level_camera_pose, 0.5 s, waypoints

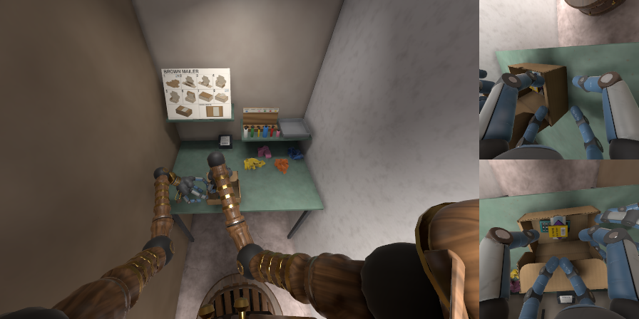R -101 808 543, 1 98 22, -67 -15 73, 57, tips 0 -65 179, 65 0 178, 2 11 169, -10 -2 170. L -236 913 535, 68 73 0, -53 50 -69, 79, tips 0 50 179, 51 -2 179, 0 -49 179, -50 0 179. Base. Head -8 47. Camera 973, 0 74 68, 100 0 0
R475702386501598522433485573057t500500500i500500500m500500500r500500500 L441728384568573500447550431079t500500500i500500500m500500500r500500500 B500500500 E500500

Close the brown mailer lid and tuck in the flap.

R475692388501598521433485573062t500501500m498505503r497502502 L440729383553585501438539432079i492512498m498501500
